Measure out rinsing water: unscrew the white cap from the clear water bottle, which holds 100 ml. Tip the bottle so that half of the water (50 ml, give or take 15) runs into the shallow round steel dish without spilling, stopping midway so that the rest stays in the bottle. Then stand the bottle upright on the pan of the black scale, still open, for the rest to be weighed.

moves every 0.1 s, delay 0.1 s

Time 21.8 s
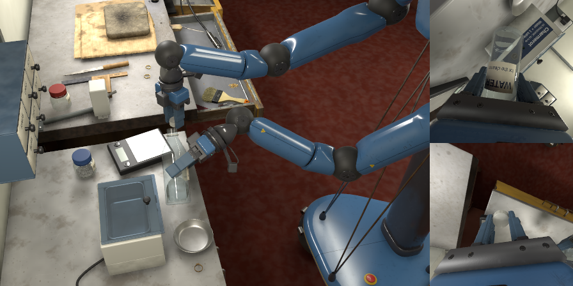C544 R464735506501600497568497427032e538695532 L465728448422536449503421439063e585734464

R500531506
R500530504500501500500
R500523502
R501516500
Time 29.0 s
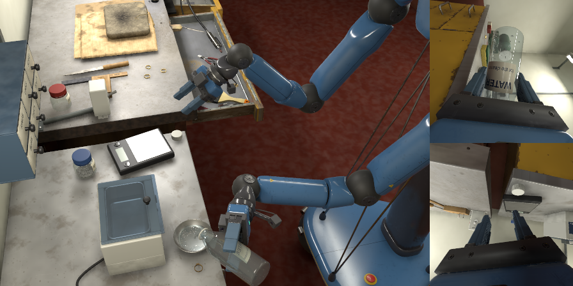C544 R468727519424562480544527414048e572742545 L504733388480493402490401509063e595742450

hold
hold
hold
hold
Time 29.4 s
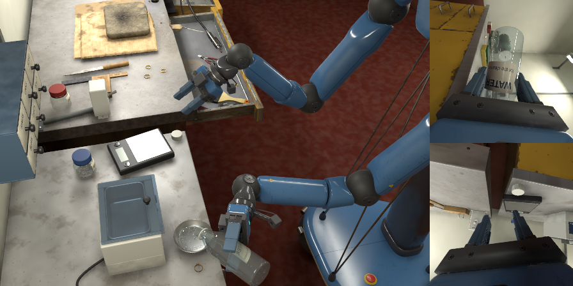C544 R468727519424562480544527414048e572742545 L504733388480493402490401509063e595742450

hold
hold
hold
L501499499501500502500
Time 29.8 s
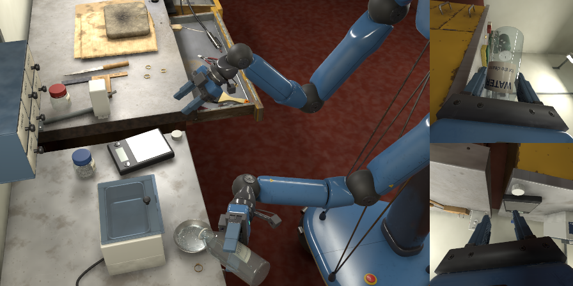C544 R468727519424562480544527414048e572742545 L504733388480493402490401509063e595742450

L501499499503500503500
L501499500505500505500
L501499500506500506500
L500497500507500507500
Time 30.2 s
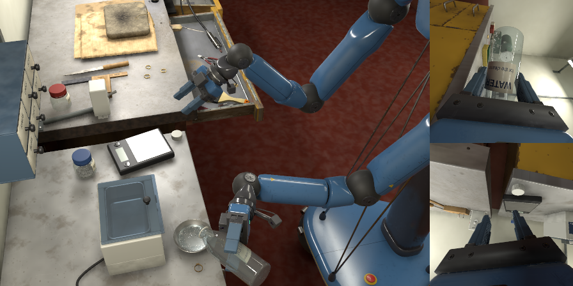C544 R468727519424562480544527414048e572742545 L504733388481496402494400505063e595742450

L500495500507500507500
L500494501507500508500
L498493503508500509500
L490491515511504511500
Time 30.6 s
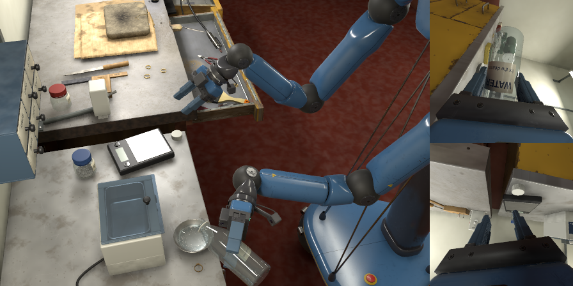C544 R468727519424562480544527414048e572742545 L504731388480506402508401493063e594742450

L481489527514509513500
L477488534516511514500
L476489535516512513500
L476490536517512513500
